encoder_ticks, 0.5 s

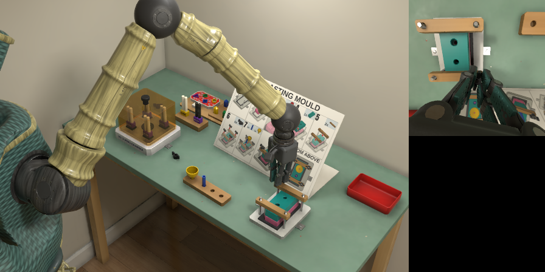R joints 145 12 -45 106 24 -43 -32, 560 -663 104, 1 0 -100, 50 86 0, 13. Torso joints 536. Base. Camera -669 -1053 1230, 70 38 -60, 47 -88 0
3701,2188,1538,3253,2325,1559,1685,13,536,0,0,2048

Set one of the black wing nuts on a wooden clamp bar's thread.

3573,2083,1421,3250,2573,1453,2280,0,536,0,0,2048
